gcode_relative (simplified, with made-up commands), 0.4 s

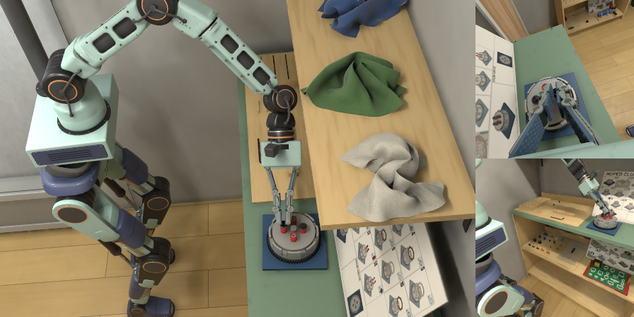R 537 -368 973, -8 -71 -70, -99 12 0, 7. Base. Camera 476 -1106 2109, -2 63 -77, 99 -8 -9

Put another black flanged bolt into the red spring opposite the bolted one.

G91 G1 X-0.3 Y-0.2 Z-5.8 A0.0 B0.0 C0.0 S0.0
